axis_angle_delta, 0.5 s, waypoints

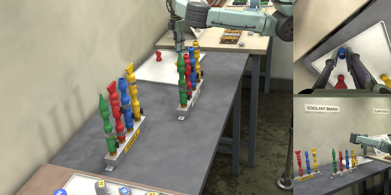R 689 -301 30, 1 0 -100, -62 78 -1, 23. Base. Camera 540 1376 717, 18 -84 -50, -98 -14 -12

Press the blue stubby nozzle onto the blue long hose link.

position: -2.5 12.5 12.0; gripper: 0.0
base: 0.0 0.0 0.0
